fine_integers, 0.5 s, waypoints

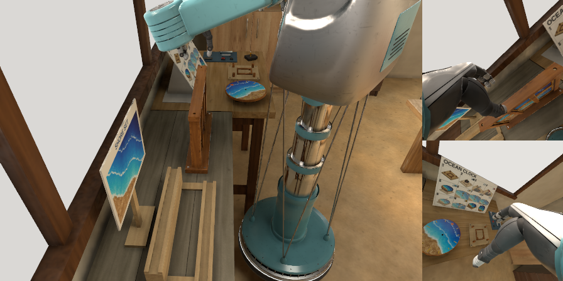R 390 -261 393, 0 0 -100, 100 0 0, 96, tips 15 -12 123, 21 106 124, 4 106 125. L 342 245 368, -7 -6 -100, -77 -63 9, 60, tips 15 -9 124, 21 -84 125, 4 -84 125. Base. Camera -344 923 761, 53 -58 -62, -74 -68 0
38971,-26132,39250,-22216,-22211,7,9600,1504,-1191,12311,2121,10562,12426,405,10615,12531,34234,24473,36809,27649,-13031,-591,5996,1522,-911,12413,2090,-8393,12542,421,-8421,12527,0,0,0

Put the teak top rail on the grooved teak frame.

38982,-26124,39276,-22215,-22213,1,9600,1501,-1189,12311,2123,10560,12426,403,10614,12531,34215,24476,37539,27649,-13012,-649,5995,1526,-907,12414,2084,-8372,12537,424,-8440,12531,-6,-9,3
